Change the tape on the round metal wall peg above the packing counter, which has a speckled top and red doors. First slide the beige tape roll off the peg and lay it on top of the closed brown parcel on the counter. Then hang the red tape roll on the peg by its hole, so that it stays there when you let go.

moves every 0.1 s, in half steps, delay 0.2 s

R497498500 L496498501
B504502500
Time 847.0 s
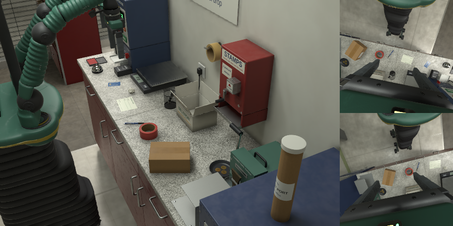C534 R436667623500600500459500591110e370632598 L413674704500600500459500591110e345641690

B514506501
R498498504 B526511501
B537516502
B546520503
B552523503
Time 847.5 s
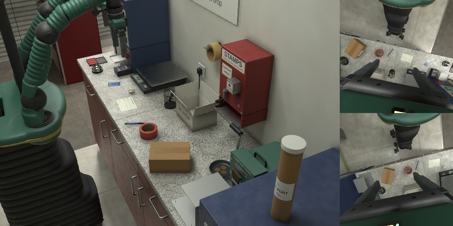C534 R441667627500600501459499591110e375633603 L417673709500600501458499591110e349641695

B554524503
B552522502
B546519502
B537515502
B526511502
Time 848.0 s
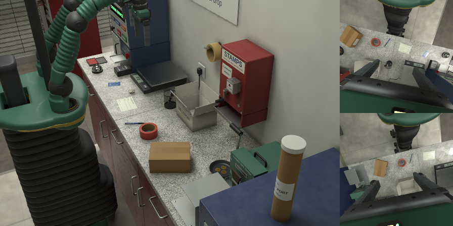C534 R464667656499600499458500591110e395633627 L440675737499600499457500590110e369641718

B513505501
hold
hold
hold
hold
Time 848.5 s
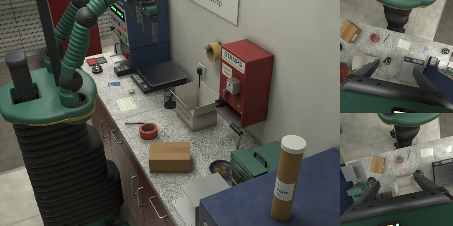C534 R470667663499600500457500591110e404632636 L446674744499600499457500590110e377641728

hold
hold
hold
hold
hold
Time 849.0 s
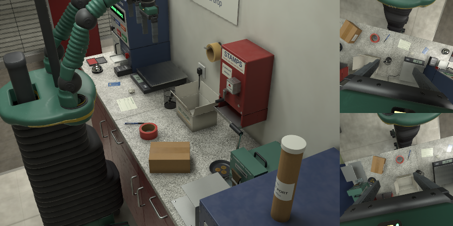C534 R471667662499600500458500591110e404632636 L446674743499600500457500590110e377641728

hold
R508516506505500493500
R524538519508500488493
R537556532512500480500
R549568540515500475488
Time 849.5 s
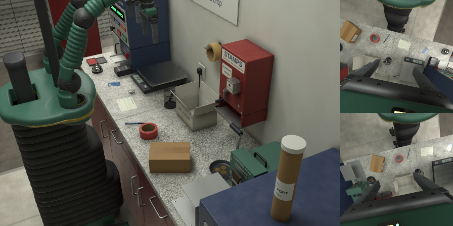C534 R471670663503600502458499591110e403632636 L445674743500600500457500590110e377641728

R556574547517498470500
R563574549520498468495
R570570554522498467500
R574566556519500466494
R578562558519500466500
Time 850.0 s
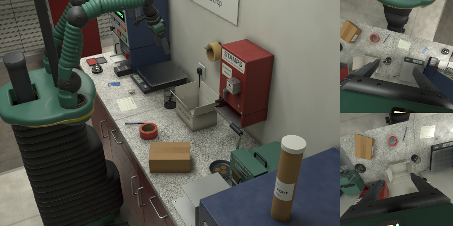C534 R487690675526595517456496590093e396630634 L445674743500600500457500590110e377641728

R579554559519498464495
R578546558521498462500
R575540557520498461494
R573532554518500462500
R567524554518500462494
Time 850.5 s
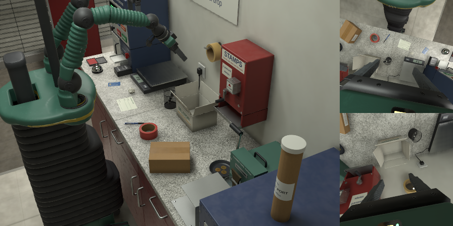C534 R509706690553579533454494588076e402632636 L445674743500600500457500590110e377641728

R560518552518500462500
R554514547517502460495
R544512541517502460500
R536512538517502460494
R528514534516504463500
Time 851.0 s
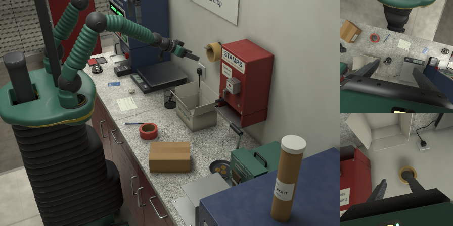C534 R526713703575551542453497588065e414638640 L445674743500600500457500590110e377641728

R522514531516504463495
R518518529515504462500
R520522528516504463496
R535524533515504467500
R550520536511504476500
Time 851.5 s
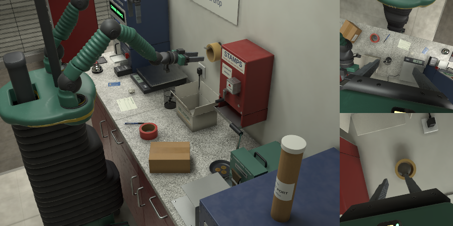C534 R534718712588517544455500589050e427649648 L445674743500600500457500590110e377641728

R549512532507502486500
R538502521
R518496509500500497500
R501494502
hold
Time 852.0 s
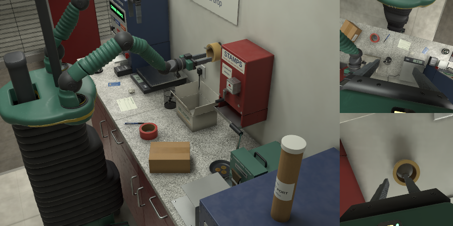C534 R546722720590500543457500590050e438667655 L446674744499600500457500590110e377641728

hold
hold
hold
hold
R496494501
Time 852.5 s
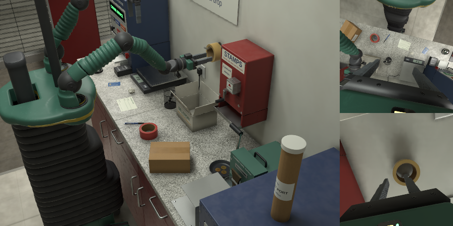C534 R546722720590500543457500590050e438668656 L445674743500600500457500590110e377641728

hold
hold
hold
hold
R517502502
R538508508
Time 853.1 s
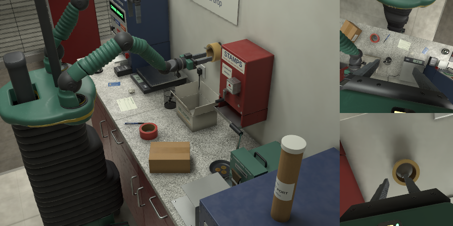C534 R545722720590500543457500590050e438668656 L445674743500600500457500590110e377641728

R552508517
R559502524501500502500
R550498524
R535496518
R516496510
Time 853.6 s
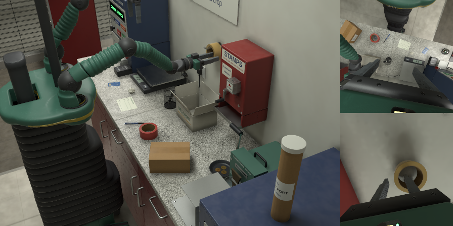C534 R557723724590500543457500590050e442678658 L445674743500600500457500590110e377641728

hold
hold
R496496498500500500460
R497496500500500500460
R498496501500500500460
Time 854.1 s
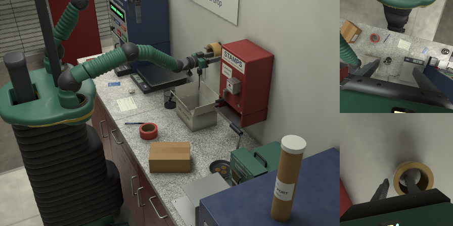C534 R562723726590500543457499590050e443683660 L445674743500600500457500590110e377641728

R498498501500500500470
hold
hold
R497500500499500498500
hold
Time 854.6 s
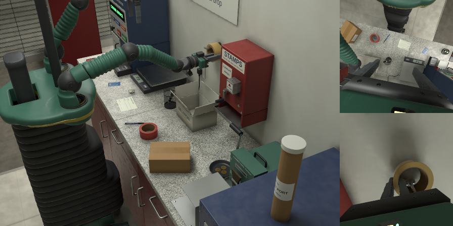C534 R562723726590500543457499590016e443683660 L445674743500600500457500590110e377641728

hold
R486484496
R473468489
R447464476
R421474464
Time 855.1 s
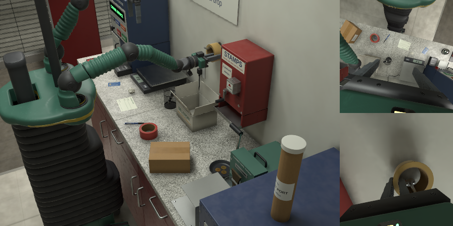C534 R561723726590500543457500590016e443682659 L445674743500600500457500590110e377641728

R406482455
R403488450
R411500441498504507500
R423510431493508514500
R443524418489510522500
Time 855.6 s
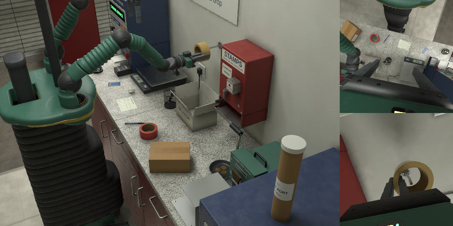C534 R541718716590500543457500590016e435662654 L445674743500600500457500590110e377641728

R459534409486512527500
R468538407484514528500
R472538406483514530500
R472540406483512532500
R470540403481512534500
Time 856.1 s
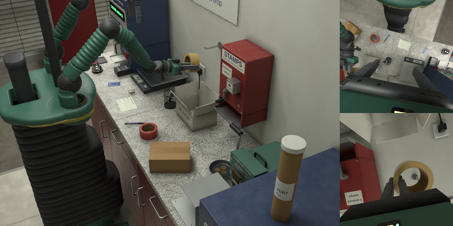C534 R527726695591523533465503594016e425647646 L445674743499600500457500590110e377641728

R470540403480510532500
R467540403480508532500
R467540403481506531500
R467540403483504532500
R466540401484502534500
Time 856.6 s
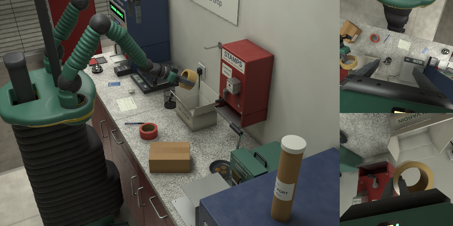C534 R520738669582553518472511595016e417640640 L445674743500600500457500590110e377641728

R466540404484502534500
R464538405485500535500
R464536405488498536500
R462536407489498534500
R464536408491498536500
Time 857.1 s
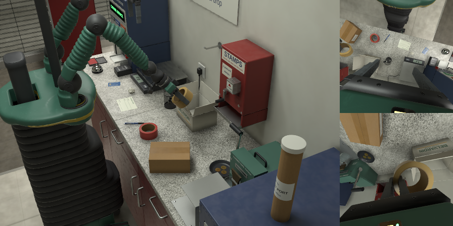C534 R511750643562579507468516593016e416638632 L445674743500600500457500590110e377641728

R463536411494496536500
R465534413494496536500e533528468
R463534414495498535500e538534474
R463538417495498535500
R465552423497498534500
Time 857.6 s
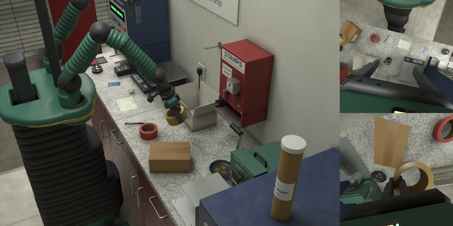C534 R502761618531595502460511591016e422643620 L445674743500600500457500590110e377641728

R469566430498500530500
R477574449499500521500
R486574473499500511500
R493560488498500504500
R496540498
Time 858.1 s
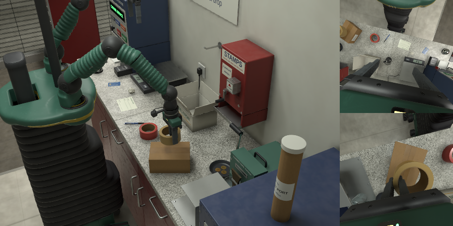C534 R494777598503600500457501590016e434657612 L446674743500600500457500590110e377641728

R494518502
hold
R494494502500500500500
R497494503
R497498503
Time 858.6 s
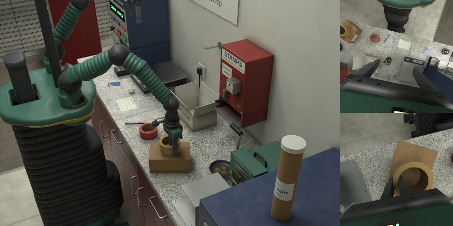C534 R493788597501600499457501590016e439663611 L446674743500600500457500590110e377641728

R495506504
R495514507501500502500
R495516507
R495512507502500499534
R495504504
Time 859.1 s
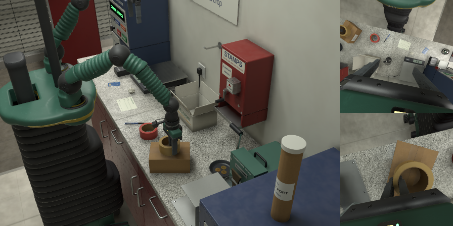C534 R493790597500600499457500590016e440665611 L445674743500600500457500590110e377641728

R496498501500500500500
hold
hold
hold
hold
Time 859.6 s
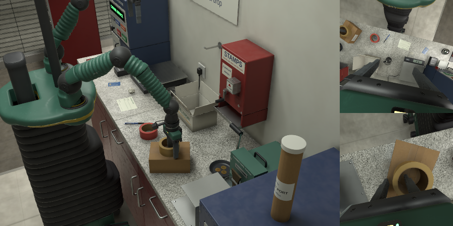C534 R493792598500600500457500590050e440666611 L445674743500600500457500590110e377641728

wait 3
R496496501
hold
hold
R497476503
R497454503
R495430504 L494498502
R490418510
R479432538
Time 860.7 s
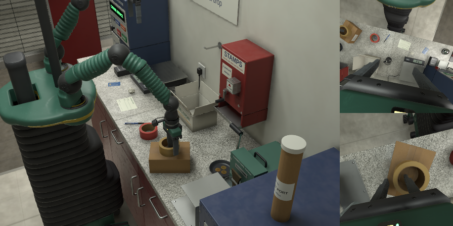C534 R493786598500600500457500590050e439663611 L446674743499600500457500590110e377641728

R465456568
R459484585
R457508592
R455518596
R455516594
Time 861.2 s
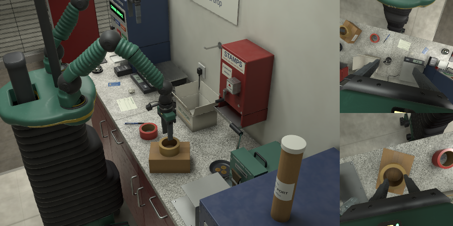C534 R485775613500600500457500590050e431651619 L445674743500600500457500590110e377641728

R454516592
R455516594
R455518594
R455520594
R455528591
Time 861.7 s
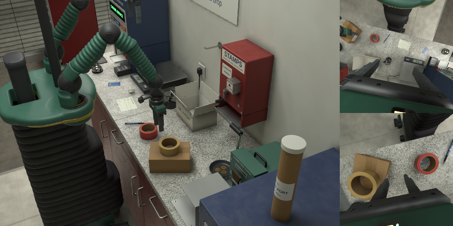C534 R474780638500600500457500590050e429648632 L445674743499600500457500590110e377641728

R459538583
R468550565
R477558545
R488552523
R494538508
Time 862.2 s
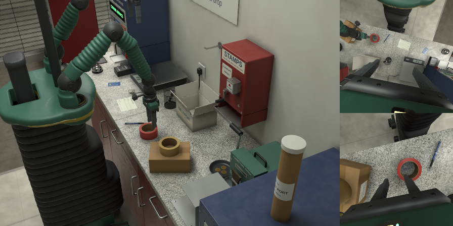C534 R464792659500600499457501590050e430652647 L445674744500600500457500590110e377641728

R496520501
R497504500502500499500
hold
hold
R493512495
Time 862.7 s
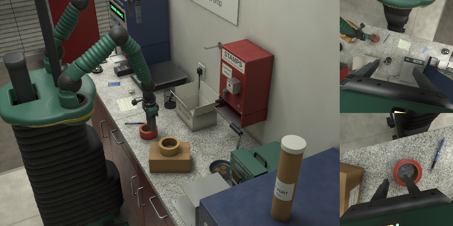C534 R463799661500600500457500590050e434659651 L445674743500600500457500590110e377641728

R491530492
R492546494
R496552498
R497546500
R497534500
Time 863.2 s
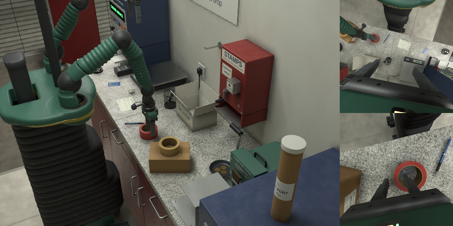C534 R462807660500600500457500590050e437663651 L445674743500600500457500590110e377641728

R497516500
R497502500
hold
R497496500500500500460
R498496501500500500460
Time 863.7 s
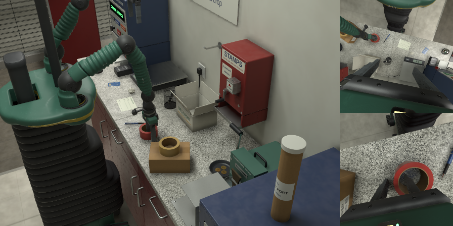C534 R462814660500600500457500590050e441670653 L445674743500600500457500590110e377641728

R498498501500500500460
R498498501500500500468
hold
hold
hold
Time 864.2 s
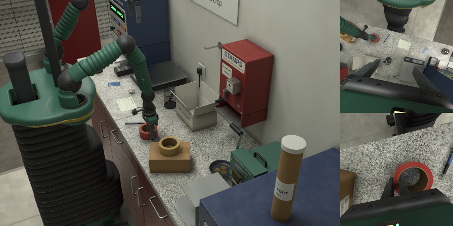C534 R462814660500600500457500590015e441670653 L445674743500600500457500590110e377641728

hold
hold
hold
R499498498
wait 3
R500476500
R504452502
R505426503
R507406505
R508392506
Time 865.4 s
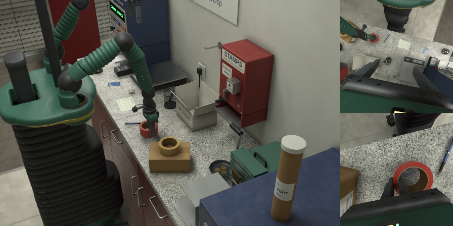C534 R463807660500600500457500590015e439666652 L446674743499600500457500590110e377641728

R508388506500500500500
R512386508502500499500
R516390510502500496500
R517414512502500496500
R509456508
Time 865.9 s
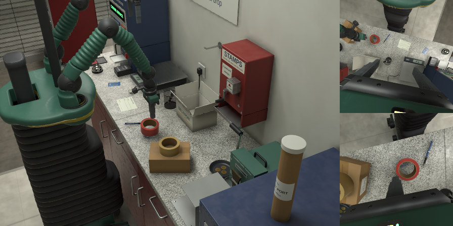C534 R466778662501600501457500590000e425647647 L445674743500600500457500590110e377641728

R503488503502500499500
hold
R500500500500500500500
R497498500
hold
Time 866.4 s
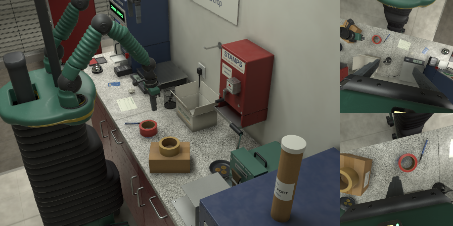C534 R469770663503600502457500590000e419642645 L445674744500600500457500590110e377641728

R497498500500500500540
R494510502500500500540
R488528504500500500540
R481552508498500501538
R478570511497500503500
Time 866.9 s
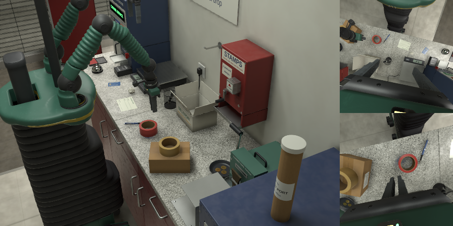C534 R468772664503600502457500590019e419643645 L445674743500600500457500590110e377641728

R475582513
R473586512500500503500
R476584509
R487576506500500500500
R493566504
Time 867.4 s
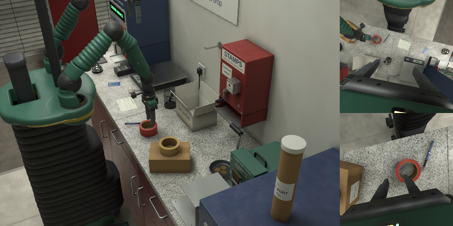C534 R462794667500600500457500590050e429653652 L445674744500600500457500590110e377641728

R494560499
R497552500
R497540500
R497522500
R497506500
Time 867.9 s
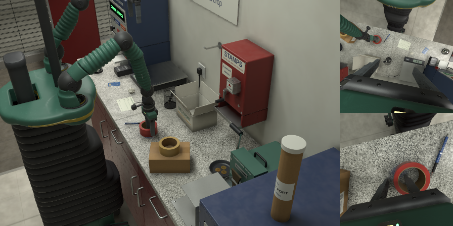C534 R461812667500600500457500590050e438668657 L445674743500600500457500590110e377641728

hold
R499496498500500500460
R499498498500500500460
R497498500500500500460
R498498501500500500471
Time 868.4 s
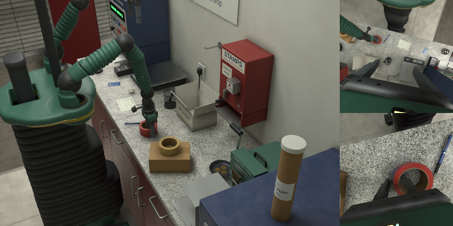C534 R461814667500600500457500590036e439671658 L445674743500600500457500590110e377641728

hold
hold
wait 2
R500474500
R501450502
R503424503
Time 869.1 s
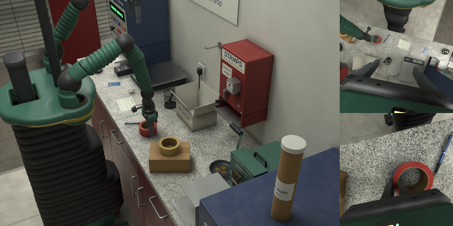C534 R461814667500600500457500590015e439671658 L445674743500600500457500590110e377641728

R503406503
R504392502
R505388503
R509388505500500500500
R515388509502500496500
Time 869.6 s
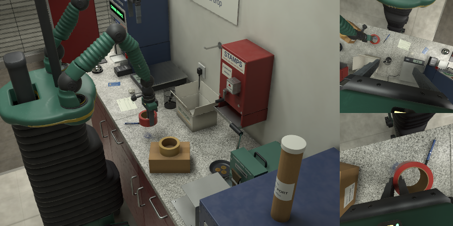C534 R463793668501600500457500590015e430655654 L445674743499600500457500590110e377641728

R523390515505500491500
R533394522509500485500
R547406532512500477500
R557422538514500470500
R561440540517500468500
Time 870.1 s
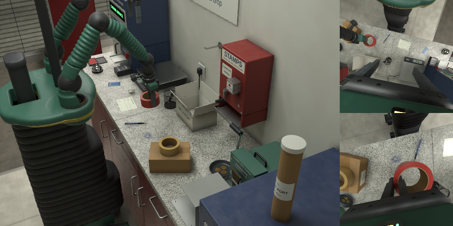C534 R468764671507600504457500590015e414639646 L445674743499600500457500590110e377641728

R561454540519500466500
R561462540518500465500
R561462540518498465500
R559462540519498464500
R557462538519500464500
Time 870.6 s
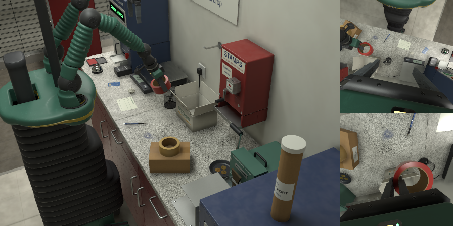C534 R485749682536592518457499590015e407635644 L445674743500600500457500590110e377641728

R559462537518500465500
R559462540516500463500
R559460540516500463500
R557460538518500465500
R556460537518500465500
